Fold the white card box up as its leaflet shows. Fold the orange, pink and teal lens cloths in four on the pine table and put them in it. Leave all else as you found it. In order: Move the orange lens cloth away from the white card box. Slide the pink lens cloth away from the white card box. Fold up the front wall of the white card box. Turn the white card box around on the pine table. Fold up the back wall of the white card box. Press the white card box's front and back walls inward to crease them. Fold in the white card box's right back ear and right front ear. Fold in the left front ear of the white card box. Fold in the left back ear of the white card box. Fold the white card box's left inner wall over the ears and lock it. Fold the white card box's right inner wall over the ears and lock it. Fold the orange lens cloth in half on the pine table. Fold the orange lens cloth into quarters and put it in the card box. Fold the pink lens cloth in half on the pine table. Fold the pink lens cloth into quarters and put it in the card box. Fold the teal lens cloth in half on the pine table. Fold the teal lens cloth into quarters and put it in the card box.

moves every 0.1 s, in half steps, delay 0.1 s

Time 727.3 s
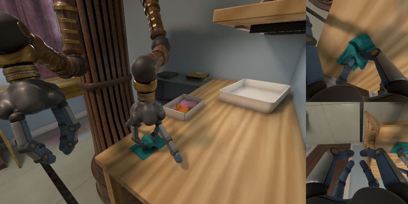C523 R438560316520596482598481509032t500474679i526500679m500526679r474500679e405524426 L494589357500600500575500566013t500515678i646500657m500482678r354500658e513506459

Lt500496501m500504501
Lt500496500m500504500
L498506505t500495500m500504500
Lt500495500m500504500
Lt500497501m500504501
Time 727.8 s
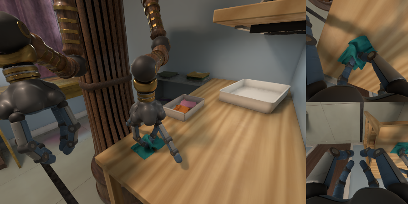C523 R438560316520596482598481509032t500474679i526500679m500526679r474500679e405524426 L494589357500600500575500566000t500507679i646500657m500487679r354500658e513506459

L500506504t500495497i498500502m500507496r501500501
Lt500489494i495500505m500515492r505500505
L500506504t500484491i493500506m500521487r507500506
Li492500507r509500507
Li492500506r509500507
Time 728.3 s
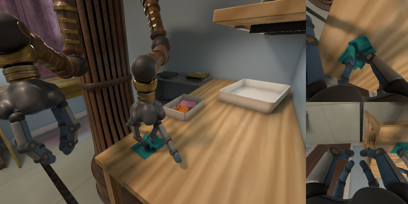C523 R438560316520596482598481509032t500474679i526500679m500526679r474500679e405524426 L494589357500600500575500566000t500506680i641500662m500487680r361500663e513506459

Li492500506r506500505
Li492500506r503500502
Li492500505
Lr502500501
Li497500502r503500502
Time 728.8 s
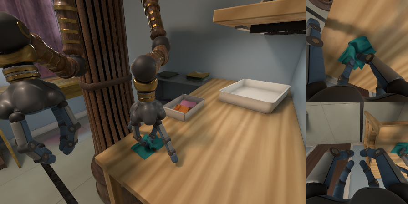C523 R438560316520596482598481509032t500474679i526500679m500526679r474500679e405524426 L494589357500600500575500566000t500506680i629500671m500487680r370500670e513506459

Li495500503r504500502
Lr504500502
Li498500501
Li499500500r504500502
Li499500500r504500502
Li497500501r504500502
Li496500502r504500502
Li496500502
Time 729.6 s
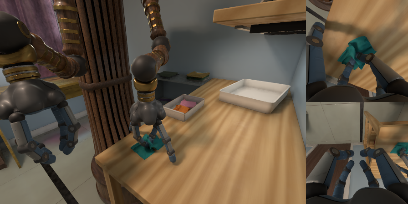C523 R438560316520596482598481509032t500474679i526500679m500526679r474500679e405524426 L494589357500600500575500566000t500506680i620500675m500487680r380500676e513506459

Li496500502r503500501
hold
Li498500501r502500501
Li498500500r502500501
hold
Li499500500
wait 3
L499496503
L498492505500498500500
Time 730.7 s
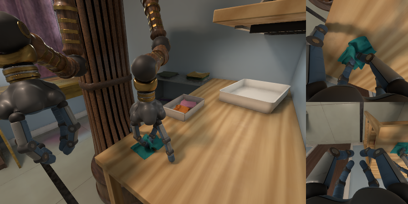C523 R438560316520596482598481509032t500474679i526500679m500526679r474500679e405524426 L494589357500600500575500566000t500506680i616500677m500487680r384500677e513506459

L497488503
L499482503
L501478502500498500500
L499478503
L499478503500498500500
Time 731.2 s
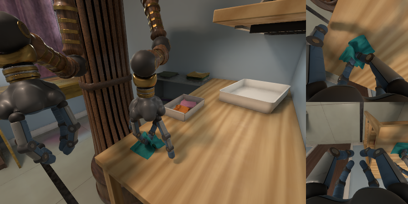C523 R438560316520596482598481509032t500474679i526500679m500526679r474500679e405524426 L494584357500600500574500568000t500506680i616500677m500487680r384500677e513507460

L499476503
L501474502498496501500
L502474504498494501500
L499474503498494501500
L499476503499496503500
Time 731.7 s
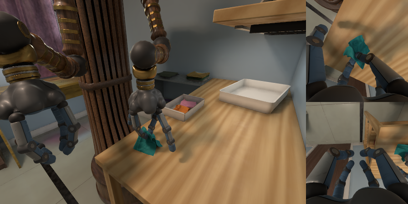C523 R438560316520596482598481509032t500474679i526500679m500526679r474500679e405524426 L494578357499600499571501570000t500506680i616500677m500487680r384500677e513507461

L499476503497496503500
L499478503496494502500
L499480503498494501500
L499482503499496503500
L499482503499496503500
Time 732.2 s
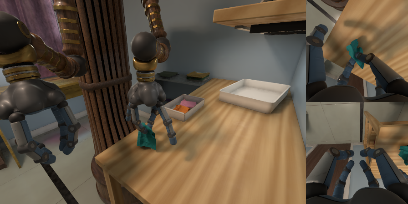C523 R438560316520596482598481509032t500474679i526500679m500526679r474500679e405524426 L494572357497600496568505574000t500506680i616500677m500487680r384500677e514508462

L499486503
hold
hold
hold
hold
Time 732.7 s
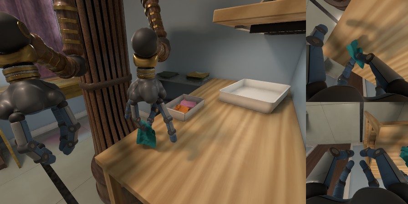C523 R438560316520596482598481509032t500474679i526500679m500526679r474500679e405524426 L494571357497600496567505574000t500506680i616500677m500487680r384500677e514508462

hold
hold
hold
L503500507496500502500
L507502510494500502500
L509506511495500504500
